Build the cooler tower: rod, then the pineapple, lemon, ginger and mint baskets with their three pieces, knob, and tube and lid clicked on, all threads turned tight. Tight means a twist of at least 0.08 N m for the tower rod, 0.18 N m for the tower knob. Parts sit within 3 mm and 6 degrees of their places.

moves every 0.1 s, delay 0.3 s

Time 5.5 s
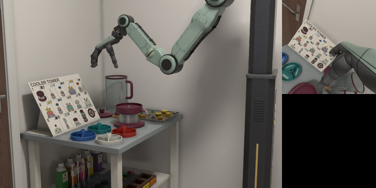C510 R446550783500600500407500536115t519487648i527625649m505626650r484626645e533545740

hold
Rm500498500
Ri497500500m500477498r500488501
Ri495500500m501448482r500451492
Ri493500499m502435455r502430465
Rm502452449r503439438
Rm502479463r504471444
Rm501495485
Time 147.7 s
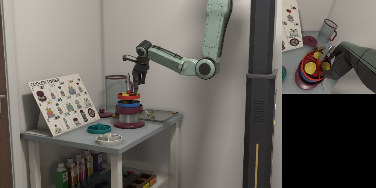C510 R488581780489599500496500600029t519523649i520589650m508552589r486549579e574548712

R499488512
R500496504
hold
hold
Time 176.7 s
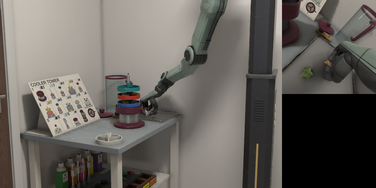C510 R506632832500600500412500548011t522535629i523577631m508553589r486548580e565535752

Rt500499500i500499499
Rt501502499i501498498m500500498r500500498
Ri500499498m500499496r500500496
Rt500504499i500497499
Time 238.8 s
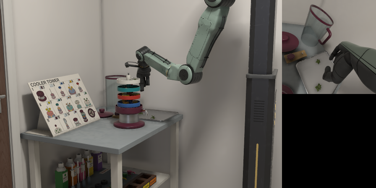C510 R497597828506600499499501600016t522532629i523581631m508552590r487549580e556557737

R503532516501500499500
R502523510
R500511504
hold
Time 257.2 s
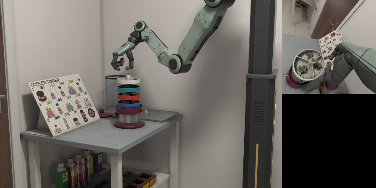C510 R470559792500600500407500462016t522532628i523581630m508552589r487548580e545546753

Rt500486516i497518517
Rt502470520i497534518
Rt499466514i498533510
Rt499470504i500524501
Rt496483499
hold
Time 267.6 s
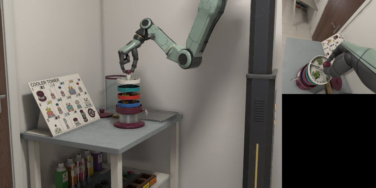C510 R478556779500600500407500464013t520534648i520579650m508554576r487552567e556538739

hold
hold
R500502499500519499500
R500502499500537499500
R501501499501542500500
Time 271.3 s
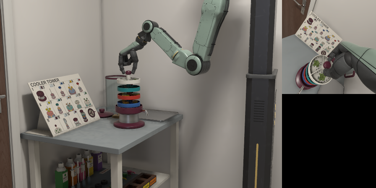C510 R478558779501600500405501530019t519529649i520584651m508552585r487550574e563544726

R499499500499455500500
R500499501499468500500
R500499501499487500500
R500500500500497500500
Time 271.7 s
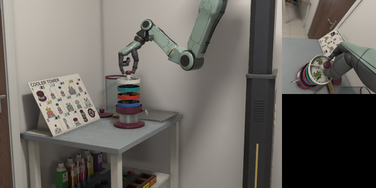C510 R478558779501600501406501467019t519530649i520584651m508552589r487548579e556539738

R501499499
Ri500497499
R500500500500502500500t500504500i500494500
R499501500500503500500t500505500i500494500
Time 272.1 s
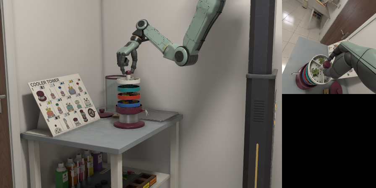C510 R478558780500600500419500441019t519530649i520584651m508552589r487548579e552535743

R500500500500503500500i500495500
R500500500500503500500t500501500i500497499
R500500500500503500500t501505499i501494499m500500499r500500499
R500500500500504500500t501509498i501490498m500500496r500500496
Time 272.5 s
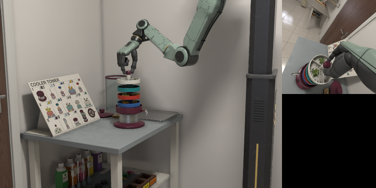C510 R478558780500600500418500443015t519532649i520580651m508552589r487548579e552536743

R500500500500504500500t502510497i502489497
R500500500500503500500t502512497i502488497m500500496r500500496
R500500500500503500500m500500496r500500497
R501500499500504500500m500500496r500500497
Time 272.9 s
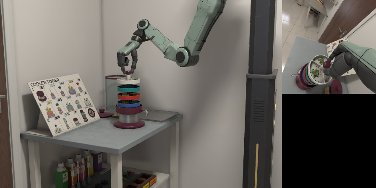C510 R478558779500600500415500447014t519532649i520579650m508552588r487548578e553536742

R501500499500516500500t502511498m500500496r500501497
R501500500500533500500
R501499500500542500500t503511498m500500496r500501497
R501499499500543500500
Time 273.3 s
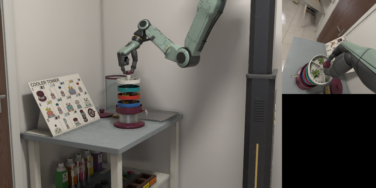C510 R478558780500600500412500452013t518533648i521578650m508552582r487548573e554537741

R500500499501542500500i501489497m500501497r500501497
R500500499501540500500
R501499499501539500500
R500499499501538500500m500501499r500502499
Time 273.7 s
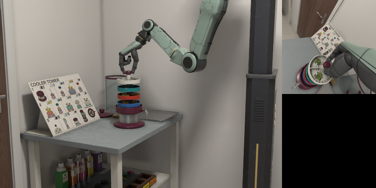C510 R478558780501600499400501507013t518533649i521578650m508552578r487550570e561543730

R500500499501538500500
R500499499501538500500
R499499499501539500500
R499499499501539500500
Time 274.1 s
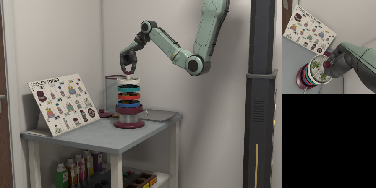C510 R479558780500600499422501562014t518533649i520578650m508553576r487551568e564545722

R499499499500541500500
R499499499500543499500
R499499499500539499500
R498499499501522499500
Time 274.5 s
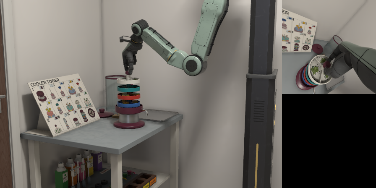C510 R479558780500600500470500596014t518533649i520578650m508554576r487552567e559544719

R498499500500507499500
R499498500t505511498
R499499500500500500500
R499499500500499500500t503508499i501493499
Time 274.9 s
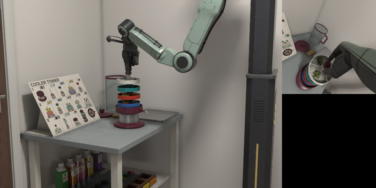C510 R479558779500600500522500598014t518533649i520578650m508554576r487552567e548540721

R499499500500498500500t500502500i500498500
R498499500500492500500t499500500i500501500
R498499500500476500500t499499500
R499500501500463500500i500500499
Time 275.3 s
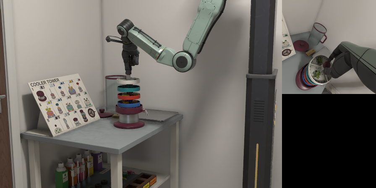C510 R479558779500600500522500597014t519533649i520578650m508554576r487552567e547540721

R501500501500459500500t500499500i500501500
R501499500500459501500t500496500i500503500
R500500500500460501500t500496499i500503500
R500500501500461501500t500497499m500499502r500499502
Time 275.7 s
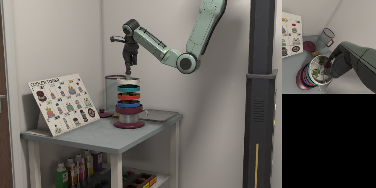C510 R478557779501600500489500599017t518531649i520580650m508554576r487552567e554543720

R500500501500461500500t501500500m500499507r500498506
R500500500500461500500m500498509
R500500500499462501500t501502500m500499509r500499506
R500500501499462501500m500500506r500499506
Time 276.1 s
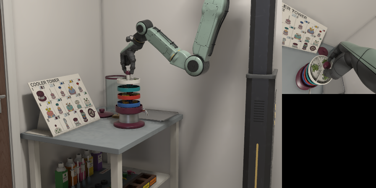C510 R478557779501600500433500575022t518527648i520583650m508554576r487552568e563545720

R499500501499461500500t501501500m500500503r500499505
R500500500499459500500m500500503r500499504
R500500500499457500500r500499502
R500500500499455500500
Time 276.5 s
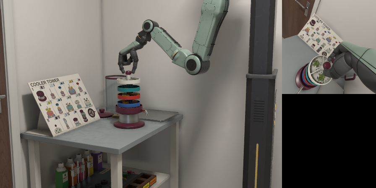C510 R478557779500600501403500524019t519529649i520583650m508552586r487550576e563544727

R500500500499458500500
R500500501499475500500
hold
hold
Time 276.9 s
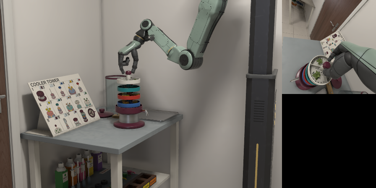C510 R478557779500600501408500460019t519529649i520583650m508552589r487548579e555538739

R501499499
hold
Rt500502500i500497500m499501501
R500500500500501499500t500505500i500494500
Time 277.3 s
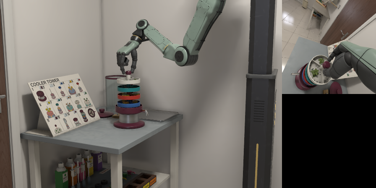C510 R478557779500600500419500441019t519529649i520583650m508552589r487548580e552535743

R500500500500503499500t500505500
R500500499500504500500t500505500i501494500
R500500499500503500500t500502499i500497499
R500500500500503500500t501506498i501494498m500500498r500500499
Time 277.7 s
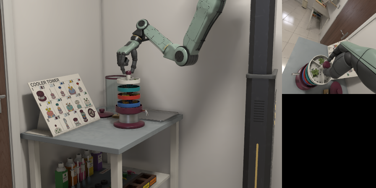C510 R478557779500600500419500442017t520531649i520581650m508552590r487548580e552535743

R500500500500504500500t502510497i501491497m500499496r500500496
R500500500500504500500t502512497i501490497
R500499500501503500500t502511498m500500496r500500496
R500499499501503500500i501491498m500500496r500500497
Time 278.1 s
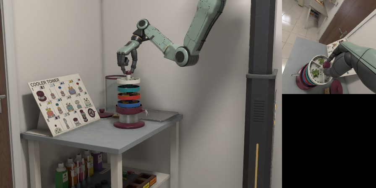C510 R478557779500600500416500446015t519532649i521578650m508553590r487548579e553536743

R500500499500507500500r500500497
R500500500500523500500m500500496r500500497
R501500500500538500500m500500496r500501497
R501500499500543501500
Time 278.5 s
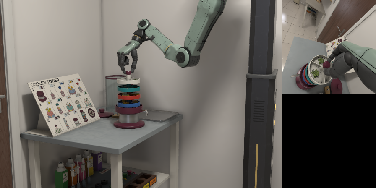C510 R478557779501600500413501451013t519532649i521577650m508552585r487548574e554537741

R500500499501542501500m500500496r500501497
R500500499501541500500
R500500500501539500500
R500500499501538500500t503511498m500501498r500501498
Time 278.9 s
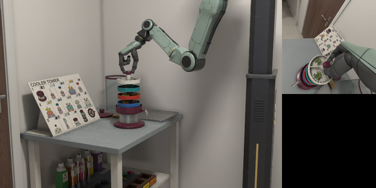C510 R478557780500600499400500497013t519532649i521577650m508552580r487549571e560542732

R500500499501538500500
R499500499500538500500
R499500499500539500500
R499500500501539499500
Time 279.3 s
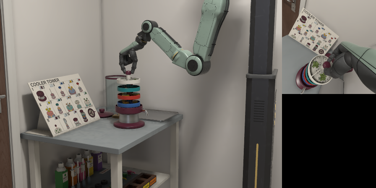C510 R478557780500600500417500555013t518533649i521578650m508553577r487550568e564545722

R499500499501539499500
R499500499500541499500
R498500500500544499500
R498500500500533499500
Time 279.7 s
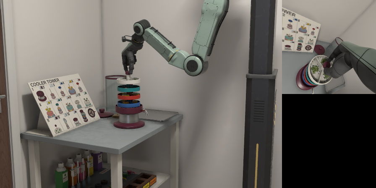C510 R479557780500600500462500593014t518533649i520578650m508553576r487551567e560544719

R498500500501514499500t504510498m500501500r499501500
R499500500
hold
R499500500499500500500t505510498i501491498
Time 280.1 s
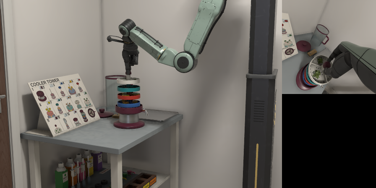C510 R479557779500600500519500598013t518533649i520578650m508553576r487551567e548540721

R498500500t502505499i501496499
R498500500500498500500t499500500i500500499
R498500500500486500500t499499500i500501500
R499500501500469500500
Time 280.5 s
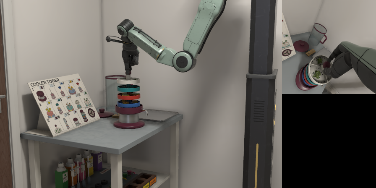C510 R479557779500600500522500597014t519533649i520578650m508554576r486552567e547540721

R500500501500460500500t500499500i500501500
R501500500500458500500t500499500
R501500500500459500500t500497500i500503500
R500501501500461500500
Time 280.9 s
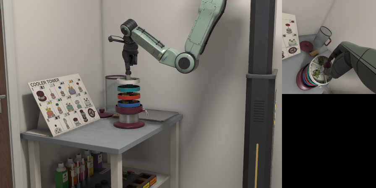C510 R478557779500600500499500600017t518531649i520580650m508554576r486552567e552542720

R499501501500461500500m500500501
R499500500499461501500t501500500m500499506r501498505
R500500500499462501500m500500507r501497508
R501500501500462500500m500500507r501497508
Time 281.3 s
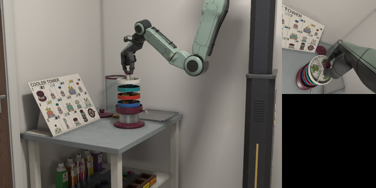C510 R478557779501600500441500580020t518529649i520582650m508554576r486552567e562545720

R500500501499461500500m500500503r500499507
R499500500499460500500m500500503r500500505
R500500500499459500500m500500503
R500500500499457500500
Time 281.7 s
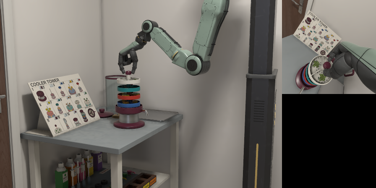C510 R478557779501600501406500534021t519528649i520583650m508554582r487548574e563544725

R500500501499456500500m500500503
R500500501499464500500
R500499500499482500500m500500502
Rm500500502
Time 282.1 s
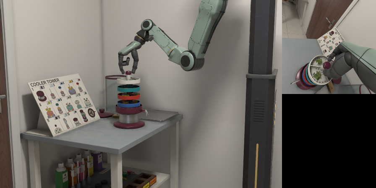C510 R478558779500600501404501471021t519528649i520583650m508553586r487548579e557540737

Rm500499502
hold
hold
R500501501500501500500t501503500i500498500
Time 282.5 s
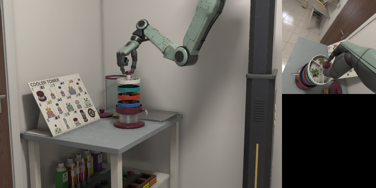C510 R478557779500600500419500441020t519528649i520583650m508553588r487548579e552535743

R500501501500502500500t501506500i500495500
R500500500500503500500i500495500
R500499499500504500500t500505500i500495500
R500500499500504500500t500503499i500498499
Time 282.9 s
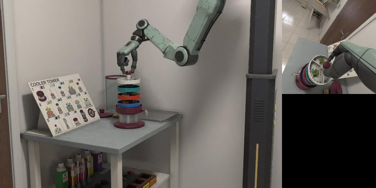C510 R478557779500600500419500442019t519529649i520583650m508552590r487548579e552536743

R500500500500503500500t501507498i501494498m500500498r500500499
R500500500500503500500t502510497i501491497m500499496r500500496
R500500499500503500500i501491498
R500499499500503500500t502510498m500500496r500500496
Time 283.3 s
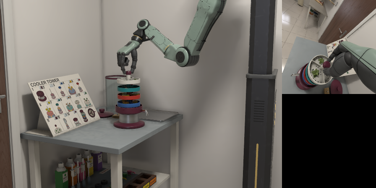C510 R478557779500600500416500446015t518532649i520579650m508552590r487548579e553536742

R500499500500507500500m500500496r500500497
R500500500500522500500t503511498i501491498m500500496r500500497
R500500499500537500500m500500496r500501497
R501499499501542500500m500500496r500501497
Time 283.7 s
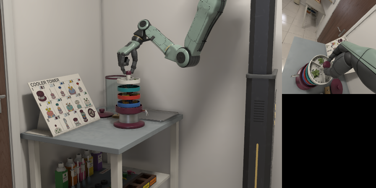C510 R478558780500600500413500450013t518533648i520578650m508552586r487549575e554537741

R501500499501542500500m500500496r500501497
R500500499500541500500
R499500499500539500500m500501497r500501497
R499500499501538500500
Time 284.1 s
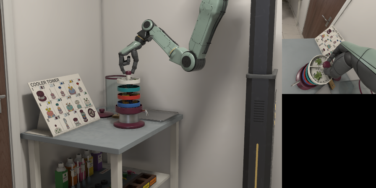C510 R478558780501600500400501496013t519533649i520578650m508552580r487549571e560542732

R499500499501538500500
R499500499501538500500m500501499r500501499
R499500499501539499500
R499500499501539499500
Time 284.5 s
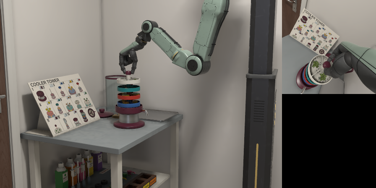C510 R478558780500600499416501554013t518533649i520578650m508553577r487550568e564545723

R498500499501539500500
R498500499500542500500
R498500500500544499500
R498500500500534499500
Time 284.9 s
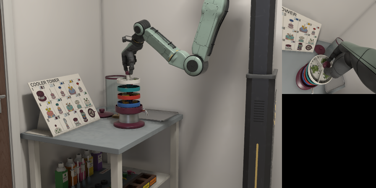C510 R479558780500600500460500592014t518533649i520578650m508554576r487551567e560544719

R498499500500516499500
Rt505511498
hold
hold
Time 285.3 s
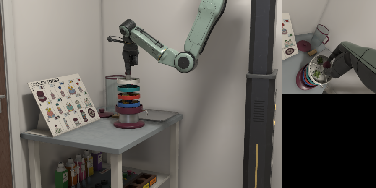C510 R479558779499600500519500598014t517533649i520578650m508554576r487551567e549540721

R499500500500500500500
hold
hold
hold
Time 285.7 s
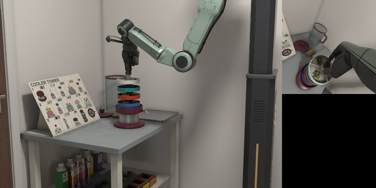C510 R479558779500600500522500597014t518533649i520578650m508554576r487551567e547540721

R498500501500498500500t503507499i501495499
R497500501500494500500t500501500i500499500
R498500501500480500500t500499500i500501500
R498500501500465500500
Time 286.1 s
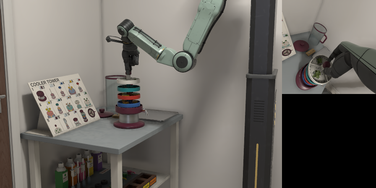C510 R479558779500600500522500598014t519533649i520578650m508554576r487551567e547540721

R500500501500459500500t500499500i500501500
R501500500500460500500
R501500500500461500500t500497500i500503500
R500500501500462501500
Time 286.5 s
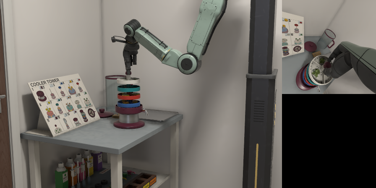C510 R478558779500600500485500599017t519531649i520580650m508554576r487551567e554542720

R499501501499463501500m500499503r500499502
R500501500499463500500t500500499m500499507r500499506
R500500500500462500500r500499506
R500500501500462501500t501501500m500500507r500499507
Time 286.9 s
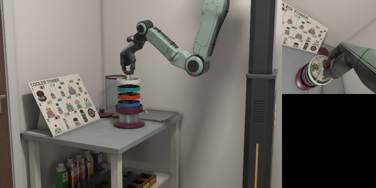C510 R478558779501600500432500573021t519528649i520582650m508554576r487551567e563545720

R500500501499461501500m500500503r500499506
R500500500499460500500m500500503r500499505
R499500501499459500500m500500503r500499504
R500500501499457500500
